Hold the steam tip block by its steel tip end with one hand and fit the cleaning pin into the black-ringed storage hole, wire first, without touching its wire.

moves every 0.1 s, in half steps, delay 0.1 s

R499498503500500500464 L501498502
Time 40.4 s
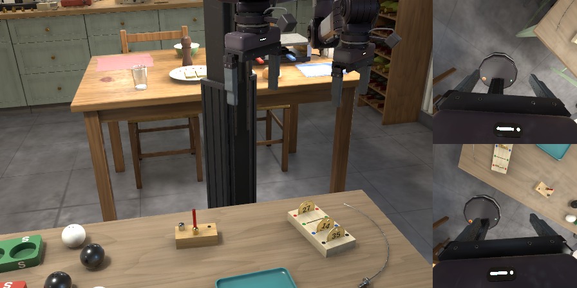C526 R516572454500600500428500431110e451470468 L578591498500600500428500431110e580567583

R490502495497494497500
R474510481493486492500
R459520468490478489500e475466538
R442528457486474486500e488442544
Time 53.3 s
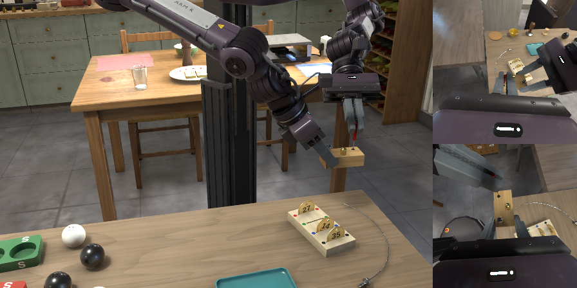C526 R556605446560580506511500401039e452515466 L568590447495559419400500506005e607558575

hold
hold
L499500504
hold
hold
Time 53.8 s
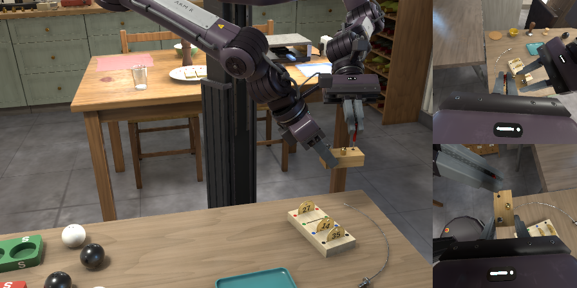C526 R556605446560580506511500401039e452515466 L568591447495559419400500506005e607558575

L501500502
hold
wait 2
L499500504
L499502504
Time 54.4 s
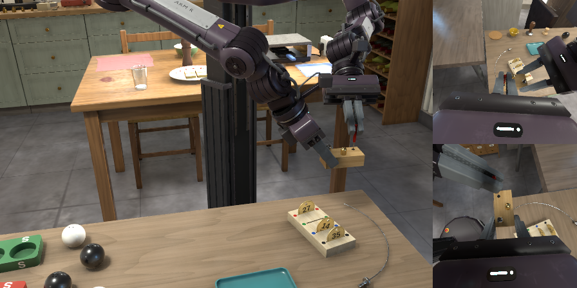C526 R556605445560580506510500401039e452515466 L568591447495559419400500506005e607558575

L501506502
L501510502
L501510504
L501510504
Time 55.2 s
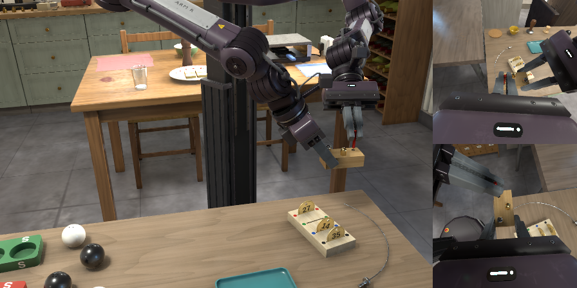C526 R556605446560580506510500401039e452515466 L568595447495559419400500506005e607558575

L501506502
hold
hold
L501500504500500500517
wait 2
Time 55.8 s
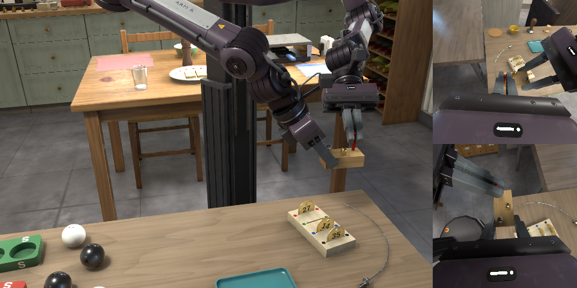C526 R556605446560580506510500401039e452515466 L568596447495558419400500506005e606559575

hold
hold
R499498503
L499496503500500500518
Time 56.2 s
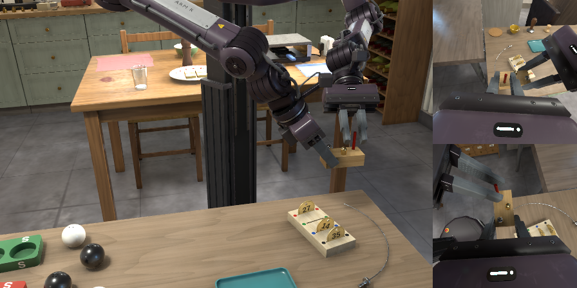C526 R556605446560580506511500401039e452514466 L568596447495559419400500506022e606559575

L500490513
L500482525
L503470544
L505458557e527498539
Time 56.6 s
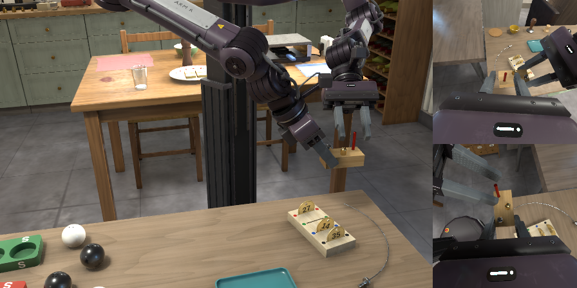C526 R556605445560580506511500401039e452514466 L568594449495559419400500506040e607559577

R484496497 L507454563
R463496490 L507456563
R440496479 L505466551
R420496471 L505476532
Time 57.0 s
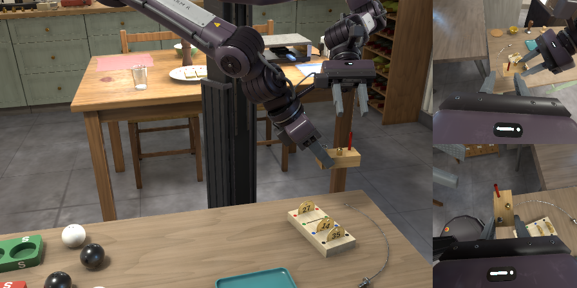C526 R552605444560580506511500401039e450512467 L570585462495559419400499506040e613559588

R407498465 L503488516
R399500461
R398502462 L501498504
R398502464 L501498504
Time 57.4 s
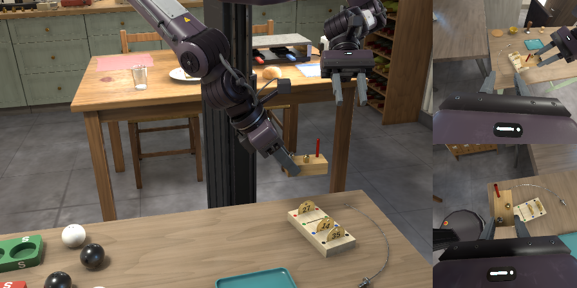C526 R532605436560580506511500401039e445499469 L570582466495559419400500506040e615559591

R398504464
R396510464
R398516464
R399522461
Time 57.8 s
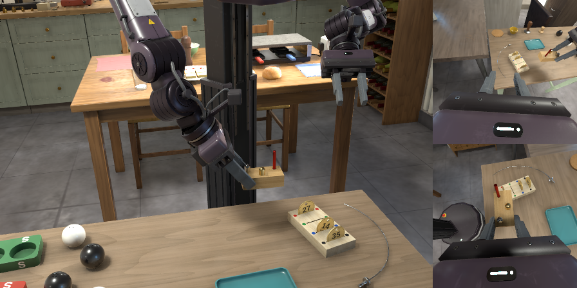C526 R510606428560580507511500401039e444491470 L571582467495559419400499506040e615558591

R403534464
R408544467
R423554474
R443558482498498501500
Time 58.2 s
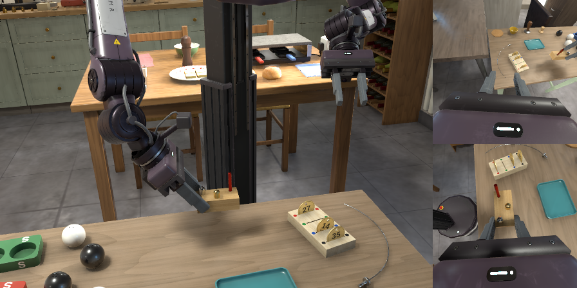C526 R488614419561579507511500401039e444498469 L570582466495559419400500506040e615559591

R469554492
R489546498
R496532501
R499518504
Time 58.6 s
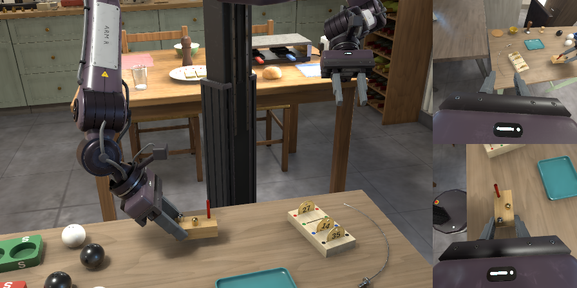C526 R480626416560579507512500401039e448513469 L570582466495559419400500506040e615558591

R501510504
R499508504
R499504504
hold
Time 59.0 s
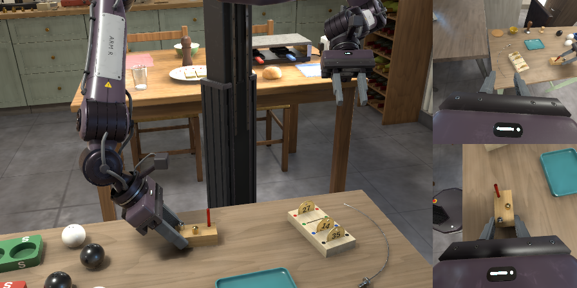C526 R480630416560580507512500401039e450517469 L570582467495559419400500506040e615558591

hold
R501498504500500500516
hold
hold
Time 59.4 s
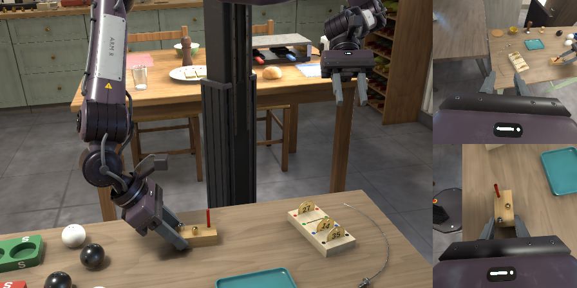C526 R480630416560580507512500401039e450517469 L570582466495559419400500506040e615558591

hold
R499496503500500500515
R491482503
R480466503
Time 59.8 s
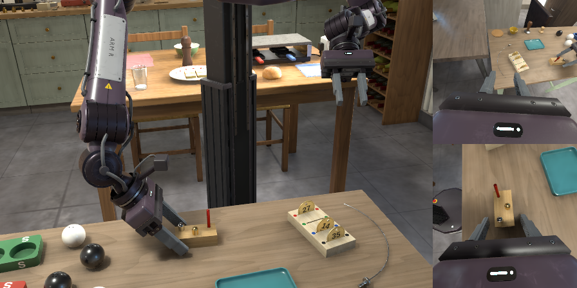C526 R480630416560579507512500401070e450517469 L570582466495559419400500506040e615558591

R473446501
R471430502
R473420501
R480418503
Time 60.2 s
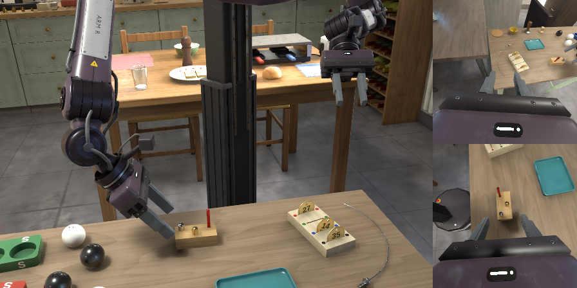C526 R474618415560580507512500401070e445507470 L570582466495559419400500506040e615558591

R487428505
R491442505
R495464504
hold
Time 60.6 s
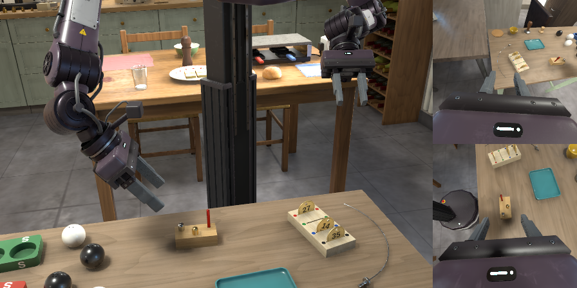C526 R471604415560580507512500401070e444491469 L571582467495559419400500506040e615558591

R499496504
hold
hold
hold
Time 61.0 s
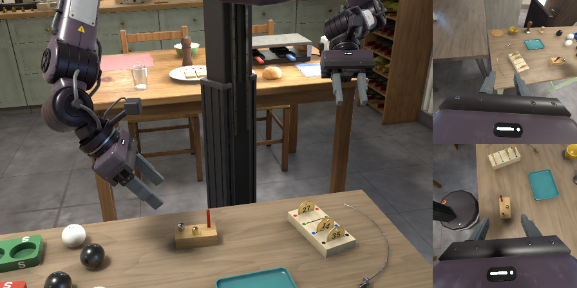C526 R471603415560580507512500401070e444490470 L570582466495559419400500506040e615559591

hold
hold
hold
hold
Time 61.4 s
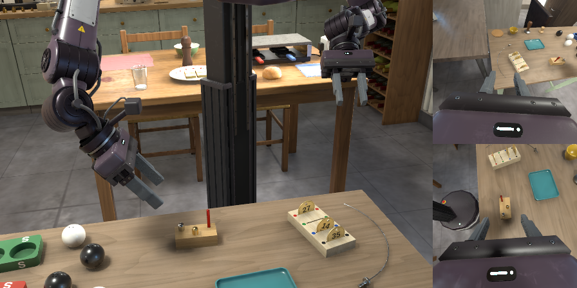C526 R471603415560580507512500401070e444490470 L570582466495559419400500506040e615558591

hold
hold
hold
hold
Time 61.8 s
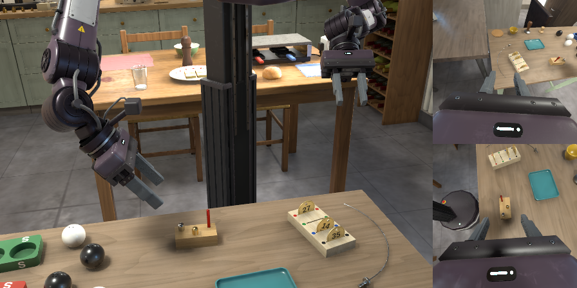C526 R471603415560580507512500401070e444490470 L570582466495559419400500506040e615558591

done
